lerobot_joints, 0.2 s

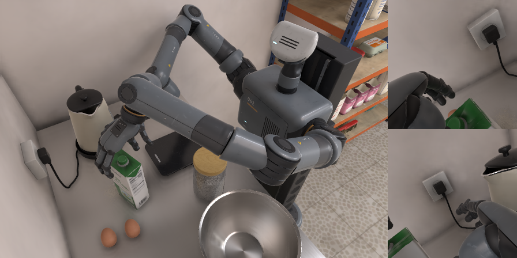R joints -47 129 61 118 -123 36 -34, 580 -131 155, 54 70 -47, 78 -62 -2, 96, tips 16 -31 111, 31 123 112, 6 125 113, -20 125 110. L joints 114 36 -74 62 -101 90 -118, 621 -41 215, -1 0 -100, -98 -21 1, 87, tips 16 5 124, 28 -98 125, 6 -98 125, -17 -98 121. Torso joints 536. Camera 681 470 830, -34 -59 -73, -86 51 -1
{"right_j1.pos": -46.6, "right_j2.pos": 128.7, "right_j3.pos": 60.8, "right_j4.pos": 118.4, "right_j5.pos": -123.1, "right_j6.pos": 35.7, "right_j7.pos": -33.7, "right_grip.pos": 100, "right_thumb_x.pos": 16.5, "right_thumb_y.pos": -31.2, "right_thumb_z.pos": 111.1, "right_index_x.pos": 31.0, "right_index_y.pos": 122.9, "right_index_z.pos": 112.1, "right_middle_x.pos": 5.6, "right_middle_y.pos": 124.6, "right_middle_z.pos": 113.4, "right_ring_x.pos": -19.8, "right_ring_y.pos": 124.5, "right_ring_z.pos": 110.0, "left_j1.pos": 113.9, "left_j2.pos": 35.7, "left_j3.pos": -74.1, "left_j4.pos": 62.3, "left_j5.pos": -100.7, "left_j6.pos": 90.5, "left_j7.pos": -118.3, "left_grip.pos": 90, "left_thumb_x.pos": 16.3, "left_thumb_y.pos": 5.0, "left_thumb_z.pos": 123.8, "left_index_x.pos": 28.3, "left_index_y.pos": -98.3, "left_index_z.pos": 124.9, "left_middle_x.pos": 5.6, "left_middle_y.pos": -98.3, "left_middle_z.pos": 124.6, "left_ring_x.pos": -17.2, "left_ring_y.pos": -98.0, "left_ring_z.pos": 120.9, "t1.pos": 535.7}

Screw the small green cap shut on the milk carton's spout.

{"right_j1.pos": -46.6, "right_j2.pos": 128.8, "right_j3.pos": 60.8, "right_j4.pos": 118.4, "right_j5.pos": -123.1, "right_j6.pos": 35.8, "right_j7.pos": -33.6, "right_grip.pos": 100, "right_thumb_x.pos": 16.5, "right_thumb_y.pos": -31.2, "right_thumb_z.pos": 111.1, "right_index_x.pos": 30.9, "right_index_y.pos": 122.9, "right_index_z.pos": 112.0, "right_middle_x.pos": 5.6, "right_middle_y.pos": 124.6, "right_middle_z.pos": 113.3, "right_ring_x.pos": -19.7, "right_ring_y.pos": 124.7, "right_ring_z.pos": 109.9, "left_j1.pos": 114.5, "left_j2.pos": 33.9, "left_j3.pos": -75.7, "left_j4.pos": 61.5, "left_j5.pos": -101.9, "left_j6.pos": 92.9, "left_j7.pos": -112.3, "left_grip.pos": 90, "left_thumb_x.pos": 16.4, "left_thumb_y.pos": 5.3, "left_thumb_z.pos": 123.8, "left_index_x.pos": 28.7, "left_index_y.pos": -97.5, "left_index_z.pos": 124.8, "left_middle_x.pos": 5.6, "left_middle_y.pos": -98.2, "left_middle_z.pos": 124.5, "left_ring_x.pos": -17.2, "left_ring_y.pos": -98.2, "left_ring_z.pos": 121.3, "t1.pos": 535.6}
